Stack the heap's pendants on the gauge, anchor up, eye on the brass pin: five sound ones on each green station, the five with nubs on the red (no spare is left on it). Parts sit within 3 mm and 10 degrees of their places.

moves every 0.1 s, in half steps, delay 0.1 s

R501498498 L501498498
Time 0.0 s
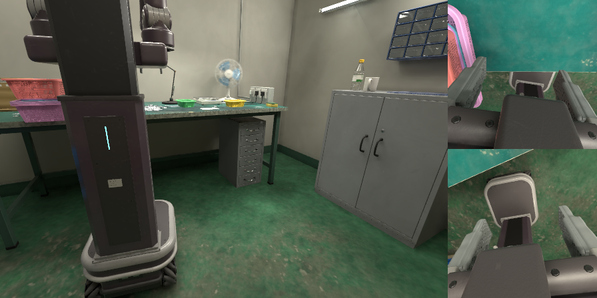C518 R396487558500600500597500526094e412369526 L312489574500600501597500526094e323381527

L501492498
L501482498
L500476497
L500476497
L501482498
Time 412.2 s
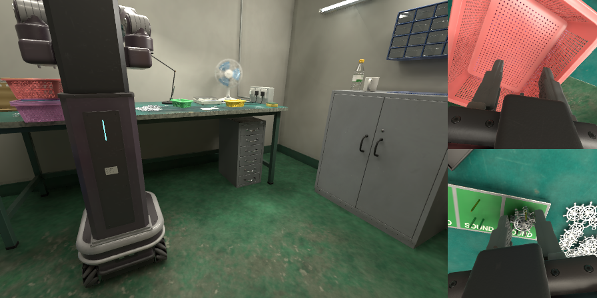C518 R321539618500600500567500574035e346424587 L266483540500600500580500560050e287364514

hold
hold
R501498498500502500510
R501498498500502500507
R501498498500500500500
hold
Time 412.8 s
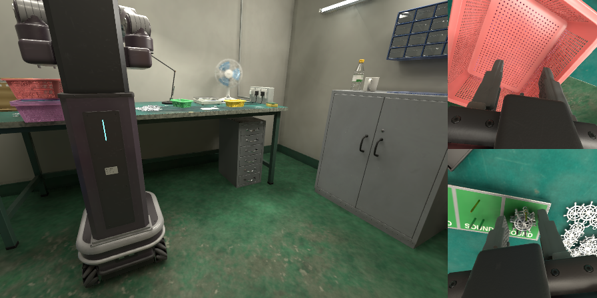C518 R321539618500600500568500574042e346424587 L266483540500600500580500560050e287364514

R501490498
R501478498
R500468500
R500464500
R506466499500504500500
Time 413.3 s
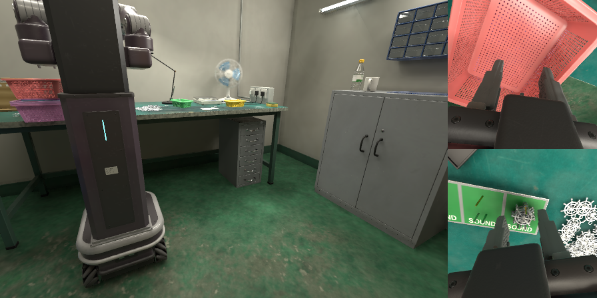C518 R321534618500600500568500574042e346421587 L266483540500600500580500560050e287364514

R515476496500514500500
R533486493500538500500e512474507 Le499502502
R562492487500572500500
R583498483498594499500
R586500482498600499500
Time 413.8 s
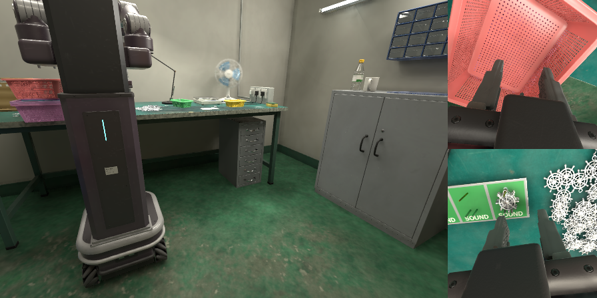C518 R331530616500600500591500542042e350413588 L266483540500600500580500560050e287364514

R586500482500600497500
R584500481501600498500
R586500480501600498500
R587500481498600499500
R586500482498600499500
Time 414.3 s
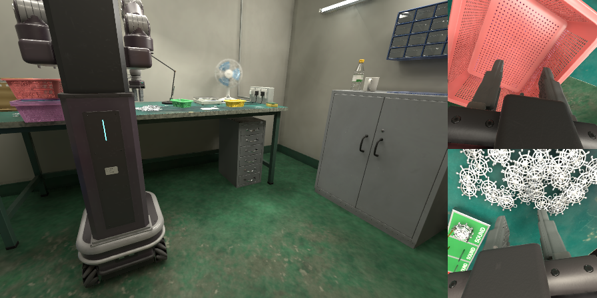C518 R354530612500600500587500451042e362408591 L267483540500600500580500560050e287364514

R585500484500598497500
R583502483500598497500
R584504481500600497500
R573516483500594497500
R554534488501584498500
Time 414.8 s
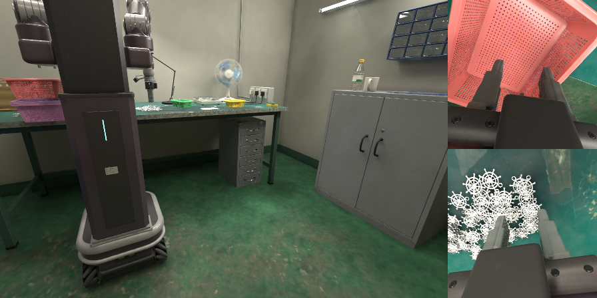C518 R377532608500600499512499401042e378406595 L267483540500600500580500560050e287364514

R535540494501566498500
R520530493500544500500
R511516496500522500500
R505506496500508500500
R501500496
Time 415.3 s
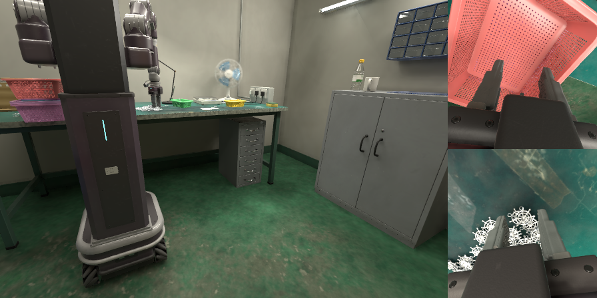C518 R384539607500600499468499405042e385413597 L267483540500600500580500560050e287364514

Re496498512
hold
hold
hold
R500500500
R500506500
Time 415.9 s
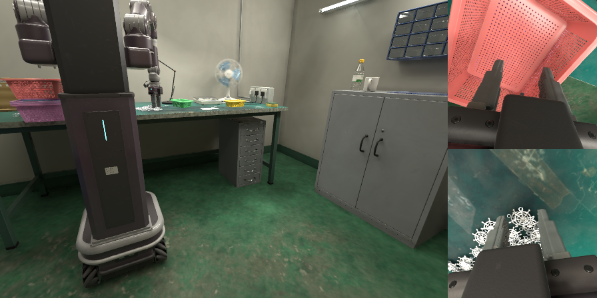C518 R384539606500600498468499405042e385413598 L267483540500600500580500560050e287364514

R500508500
R500508500
R500510500
R500510497
R500508497
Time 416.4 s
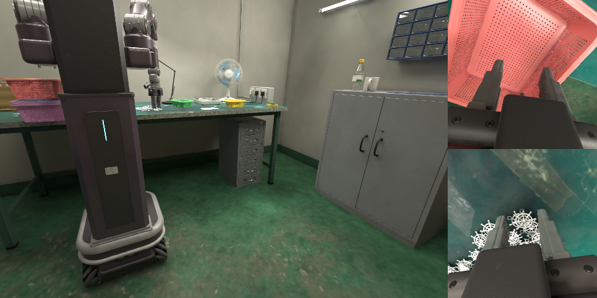C518 R384542607500600498468498405042e385416598 L267483540500600500580500560050e287364514

R501508498
R501508498
R501506498
R501504498
R500502497
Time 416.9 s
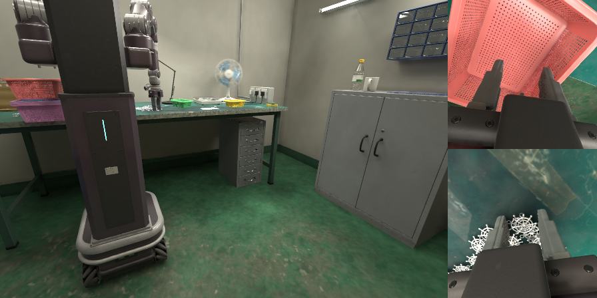C518 R384544607500600498468499405042e385418598 L267483540500600500580500560050e287364514

R500500497
hold
hold
R501500498501500498491
hold
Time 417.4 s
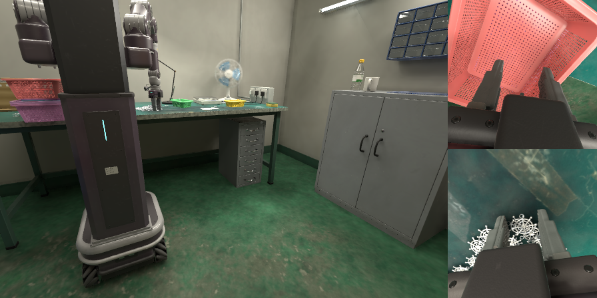C518 R384545607500600499468499405042e385419598 L267483540500600500580500560050e287364514

hold
R498498499500500500500
R498496499500500500495
R501490498
R501480498
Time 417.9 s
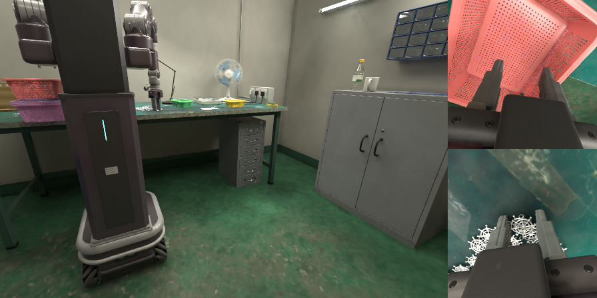C518 R384545607500600499468499405037e385418599 L267483540500600500580500560050e287364514

R500466497
R500456497e501460488
R501452498e503456480
R501456498e503462480
R501468498e499474484 Le500502500
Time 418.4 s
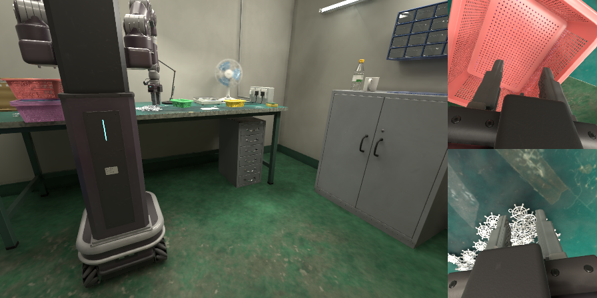C518 R384535607500600499468499405036e385410597 L267483540500600500580500560050e287364514

R500482497
hold
hold
hold
R501498498
R494498501500492500500
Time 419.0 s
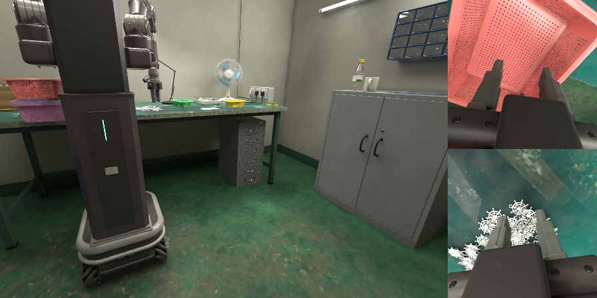C518 R384531607500600499468499405036e385406594 L267483540500600500580500560050e288364513

R483498502500480500500
R460498507500456500500
R430500512500428503500
R414500515500410503500
R409500514500402503500
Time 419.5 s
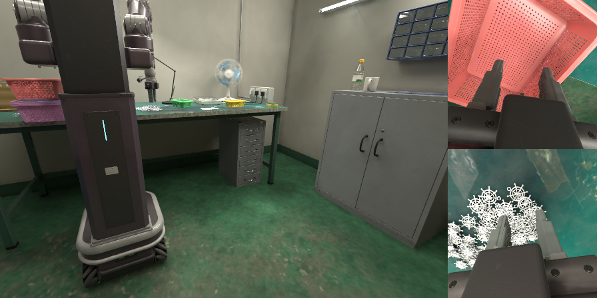C518 R375531609501600499500499400036e378406594 L267483540500600500580500560050e288364513

R408500516500402503500
R408500516500402503500
R410498517500402503500
R410498517500402503500
R408500516500402503500
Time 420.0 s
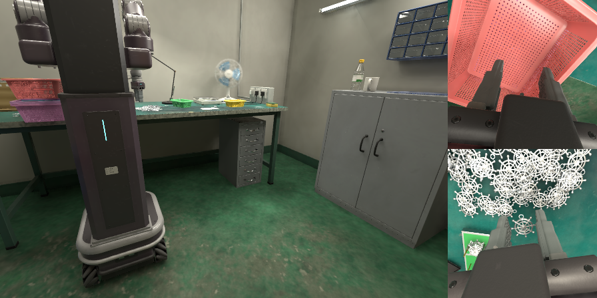C518 R350532613501600500580499439036e362410590 L267483540500600500580500560050e288364513

R408500516499402502500
R415500516499408502500
R424500515500418503500
R442502511500436503500
R465504506500458503500
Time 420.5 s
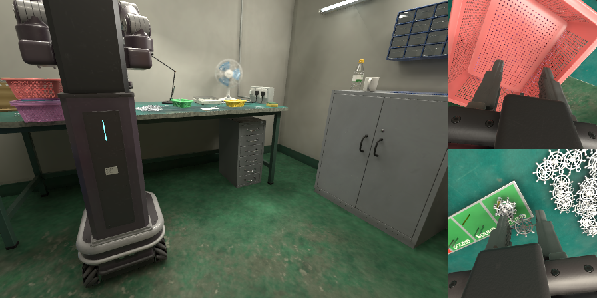C518 R326532617501600500598500522036e349416587 L266483540500600500580500560050e288364513

R484504501500478503500
R496500499500492500500
hold
hold
hold
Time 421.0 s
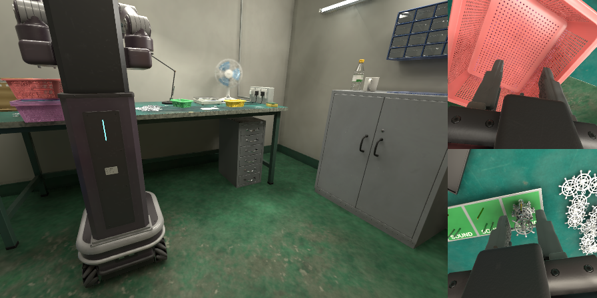C518 R321533618500600499591500542036e347419587 L266483540500600500580500560050e288364513

R502500501502500501500
R502502501
R500504503
R500506503
R500506503
R502506501
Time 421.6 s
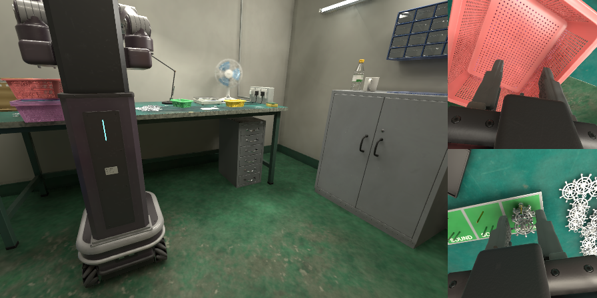C518 R321534619500600500591500542036e347420587 L266483540500600500580500560050e288364513

R501508498
R501508498
R501506498
R501506498
R501506498
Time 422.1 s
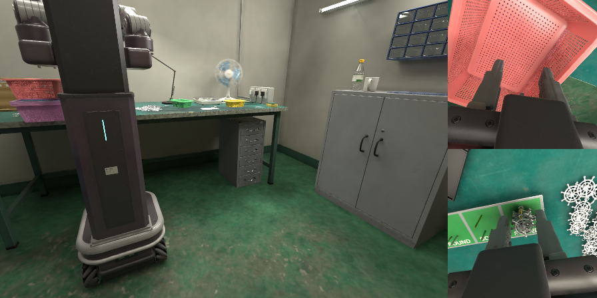C518 R321537619500600500591500542036e346422587 L266483540500600500580500560050e288364513

R501506498
R503504500
R503502500
R501500498
hold
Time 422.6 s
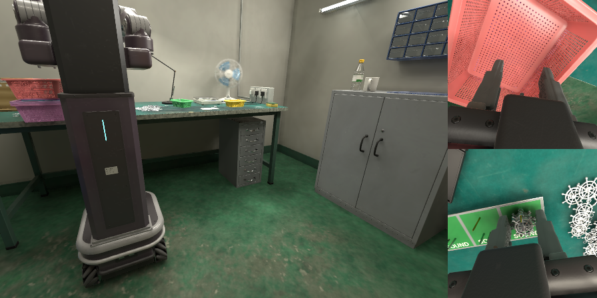C518 R321538619500600500591500542036e346424588 L266483540500600500580500560050e288364513

hold
hold
R501498498500500500510
R501498498500500500505
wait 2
R503490500
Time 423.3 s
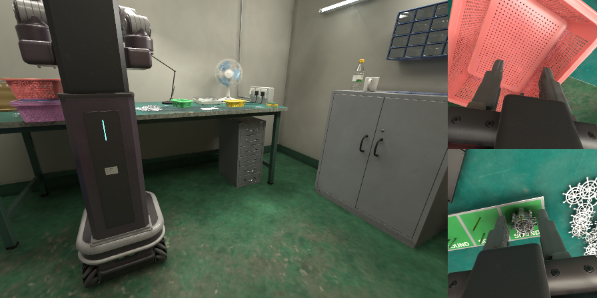C518 R321538619500600500591500542041e346424588 L266483540500600500580500560050e288364513

R503478500
R501470498
R501468498
R508472499
R520478497500496500500
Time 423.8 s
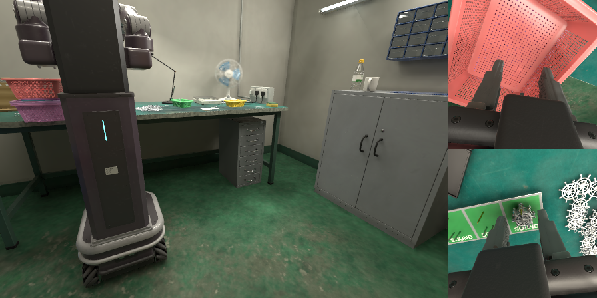C518 R321533619500600500591500542041e347419587 L267483540500600500580500560050e288364513

R548486496498486499500
R589494495497476498500
R615498494495472496500
R622500492495470496500
R622500492495468496500
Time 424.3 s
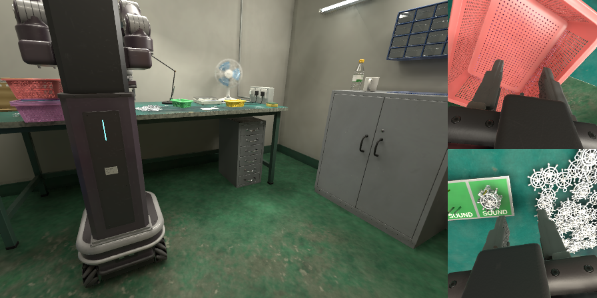C518 R338530618501600498584500555041e356412590 L266483540500600500580500560050e288364513

R622500492497468498500
R609514492497470498500
R586536492496472495500
R558544496496478495500
R533538500500486497500
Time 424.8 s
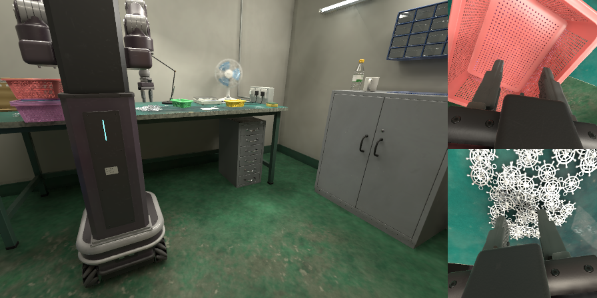C518 R367534617504600496565501576041e372412596 L267483540500600500580500560050e288364513

R516522499501492498500
R507508498
R502500497500500500500
hold
hold
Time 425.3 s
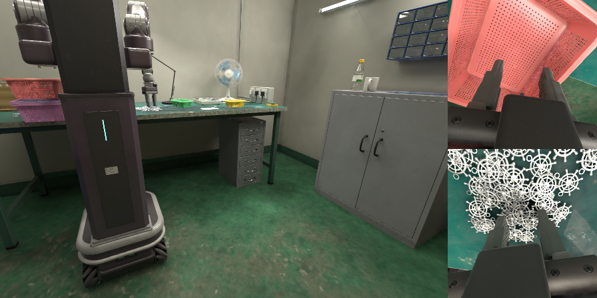C518 R372540617505600495559501580041e375417598 L267483540500600500580500560050e288364513

hold
R500500500500500497500
R500504500
R498506499500500497500
R498506499
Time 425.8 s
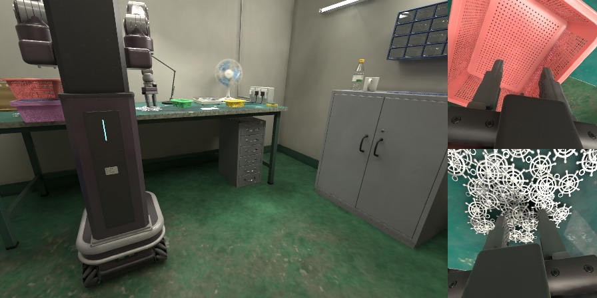C518 R372540617507600495560500580041e374417598 L267483540500600500580500560050e288364513

R501506498
R501506498
R501506498
R501506498
R501504498
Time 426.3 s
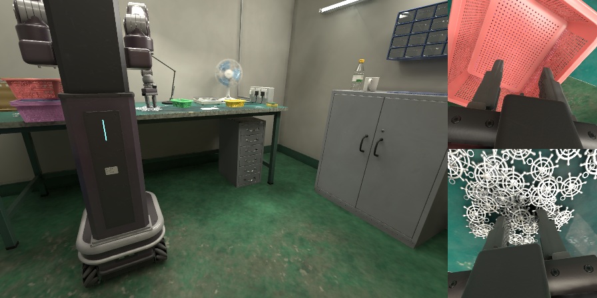C518 R372542617507600495560500580041e374419598 L267483540500600500580500560050e288364513

R501502498
hold
hold
hold
R501500498500498500491
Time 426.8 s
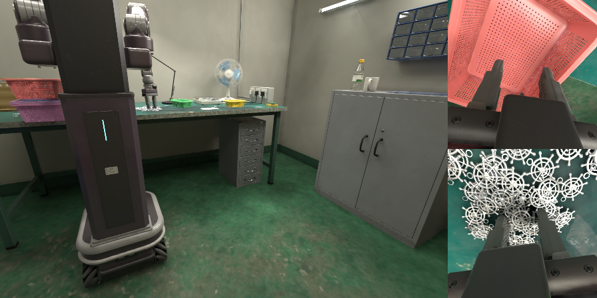C518 R372543617507600495560500580042e374420598 L267483540500600500580500560050e288364513

hold
hold
hold
R498496499500500500495
R498492499
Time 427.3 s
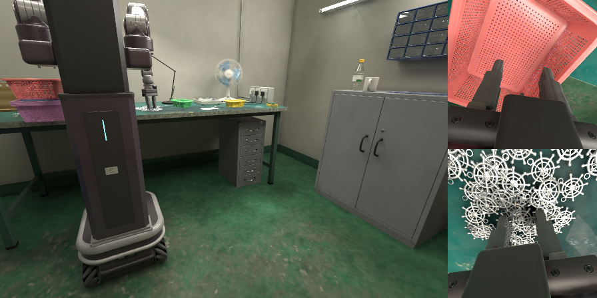C518 R372543617507600495559500581037e374420598 L267483540500600500580500560050e288364513

R501482498
R501470498
R501462498
R501456498
R501460498
